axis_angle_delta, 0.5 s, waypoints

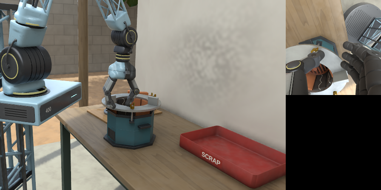R 358 212 230, -3 -2 -100, -90 -44 3, 46, tips 0 -36 176, 30 33 178, 0 33 178, -30 33 178. Base. Camera 678 -916 576, -19 95 -26, 98 21 5

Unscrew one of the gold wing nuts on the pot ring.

position: 3.8 0.0 0.0; rotation: -0.37 0.33 -0.87 0.5; gripper: 4.8; thumb: 0.0 -0.1 0.0; index: 0.0 0.2 0.0; middle: 0.0 0.2 0.0; ring: 0.0 0.2 0.0
base: 0.0 0.0 0.0
